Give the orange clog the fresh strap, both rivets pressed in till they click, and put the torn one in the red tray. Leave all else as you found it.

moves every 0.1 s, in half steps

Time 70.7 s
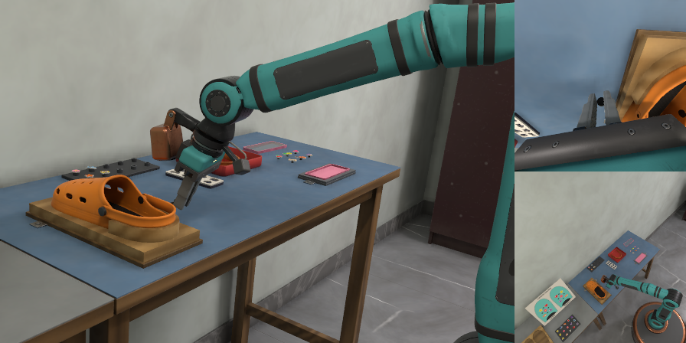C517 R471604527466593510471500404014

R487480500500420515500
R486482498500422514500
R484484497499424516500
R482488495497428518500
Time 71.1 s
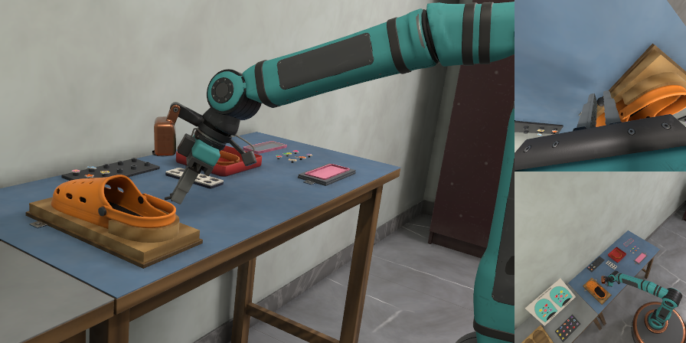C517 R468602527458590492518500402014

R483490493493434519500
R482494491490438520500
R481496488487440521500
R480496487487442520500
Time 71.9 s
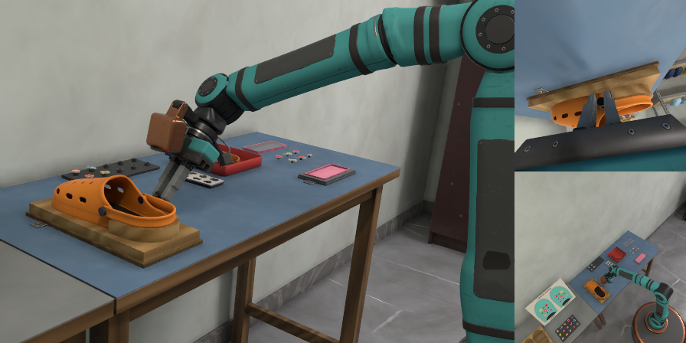C517 R461600523459577450577500436014

R495496494493482504500
hold
hold
hold
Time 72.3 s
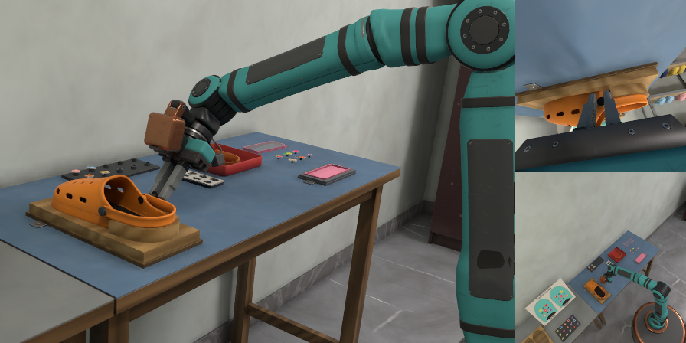C517 R460600523462574445582499443014

R503498500
hold
R499498498501498502500
R494500495501496502500
R490500490500496500500
R489500488
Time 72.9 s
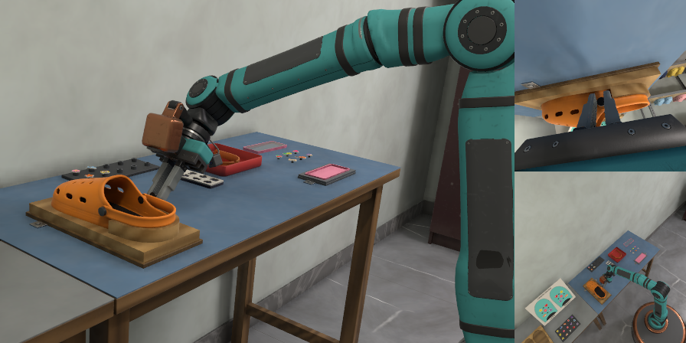C517 R459601522463574444583500444014

R492498488
R496498491
hold
R502496496
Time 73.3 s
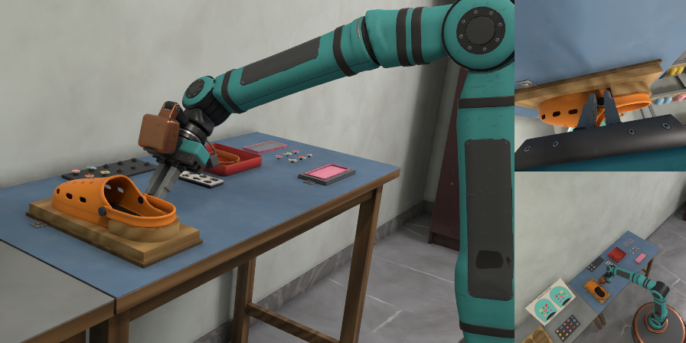C517 R458601520463574444583500444014

R505496497
R504496495
R501498494
R498498494
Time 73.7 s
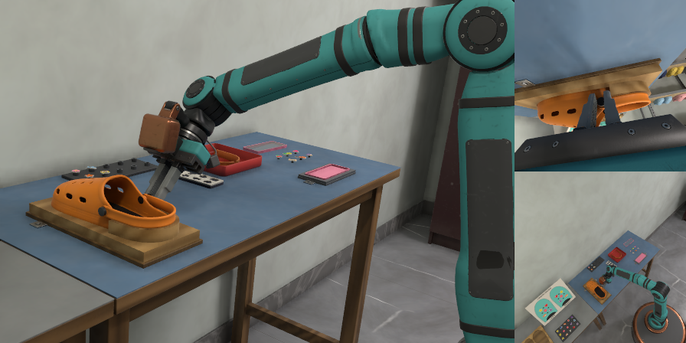C517 R458601520463574444583500444014

R496498493
R494498492
R494498492
R496498491
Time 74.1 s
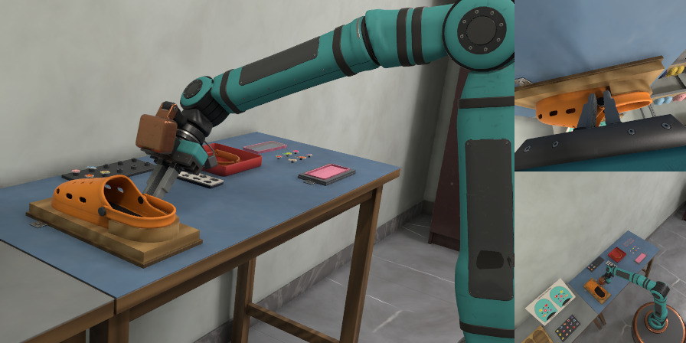C517 R457601518463574444583499444014

R497498492
hold
R501498497
R505498504
R507498507
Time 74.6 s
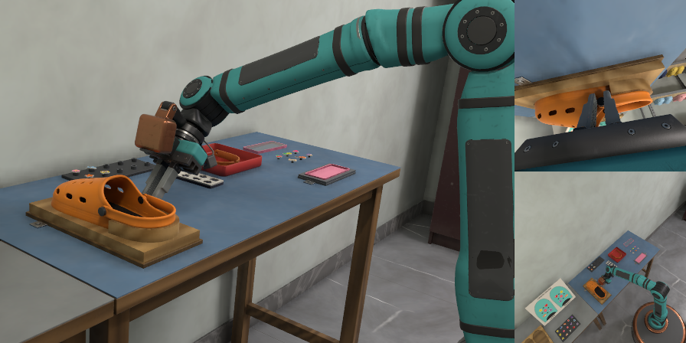C517 R457601518463574444583499444014

hold
hold
hold
R503498501500500500516
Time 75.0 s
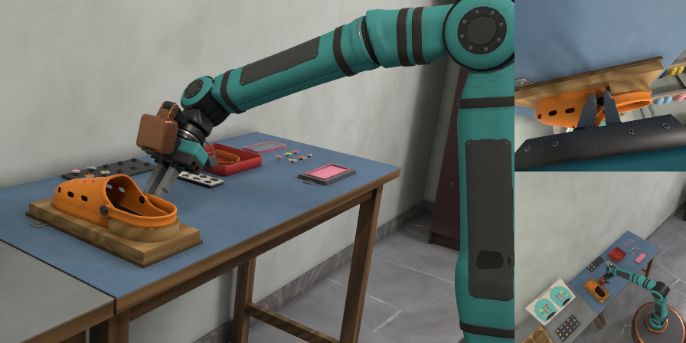C517 R457601519463574444583500444014

hold
hold
hold
R503496501
R509492511
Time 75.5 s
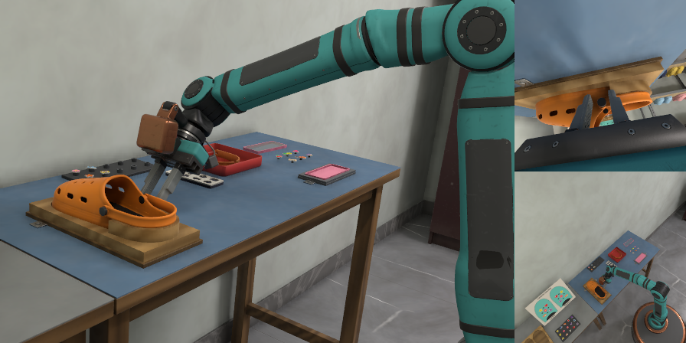C517 R457601519463574444583499444030

R518480519501502502500
R526452517501514502500
R529424504500526500500
R531404493500532500500
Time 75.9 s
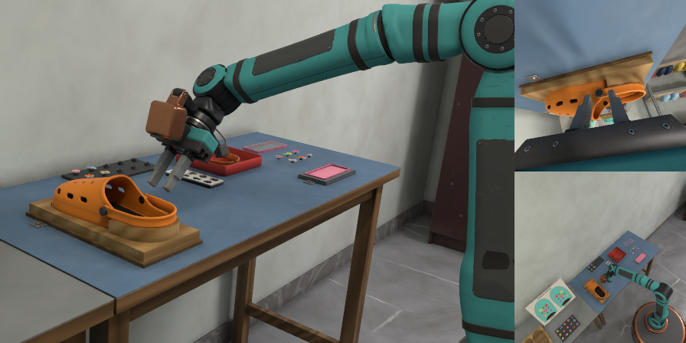C517 R461592521458574448578500437030

R529404488500534500530
R521424490500528500500
R514446492500520500500
R508470497
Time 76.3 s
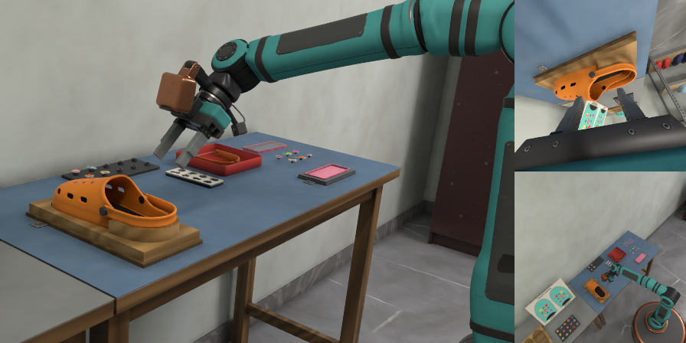C517 R465580520451574455567500426060

hold
hold
hold
hold
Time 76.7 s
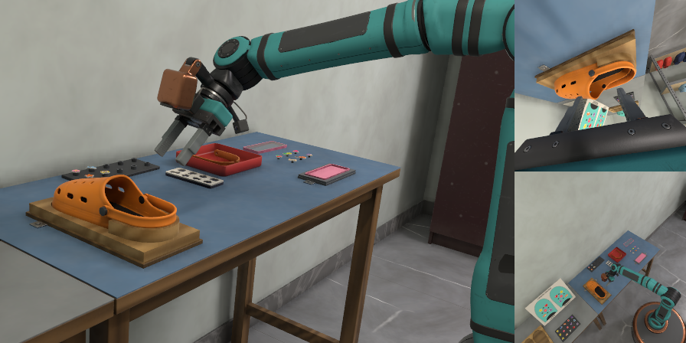C517 R465579520450574455566500425060

hold
hold
R501498499
hold
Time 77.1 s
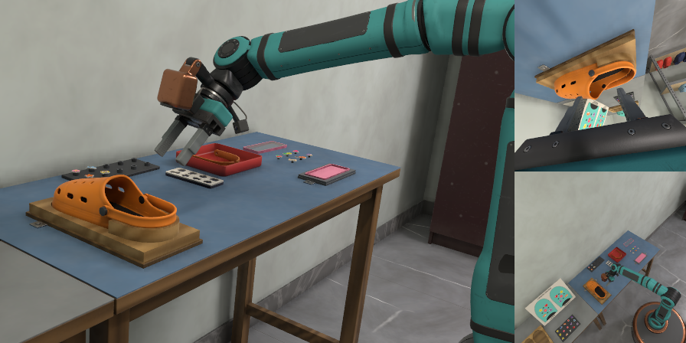C517 R465579520450574455566500425060

hold
hold
hold
hold
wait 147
done
